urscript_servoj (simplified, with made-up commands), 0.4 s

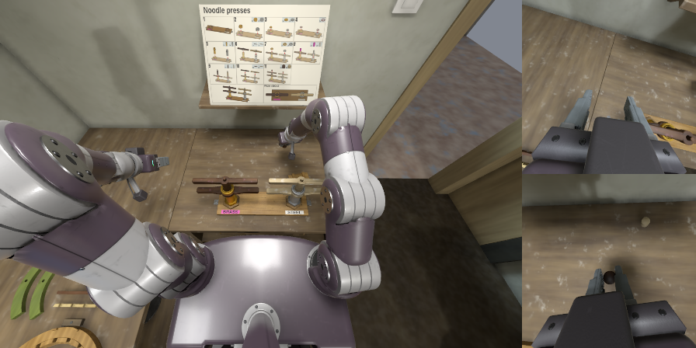R joints -7 42 11 91 16 7 -19, 610 -114 115, 49 9 -87, 19 -98 0, 23. L joints 43 -10 17 133 76 24 -105, 374 358 276, 65 6 -76, 9 -100 0, 60. Torso joints 656. Base. Head 0 57. Camera 12 1 759, 54 0 -84, 0 -100 0
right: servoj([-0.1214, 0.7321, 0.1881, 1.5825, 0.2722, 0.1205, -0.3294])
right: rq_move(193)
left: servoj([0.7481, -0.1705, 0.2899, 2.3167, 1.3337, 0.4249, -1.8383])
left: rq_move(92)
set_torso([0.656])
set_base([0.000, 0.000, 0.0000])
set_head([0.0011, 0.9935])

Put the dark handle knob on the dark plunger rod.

right: servoj([-0.3458, 0.4721, 0.2035, 1.8170, -0.4411, 0.2235, 0.6135])
right: rq_move(220)
left: servoj([0.7485, -0.1703, 0.2898, 2.3163, 1.3336, 0.4258, -1.8385])
set_head([-0.0009, 0.9933])
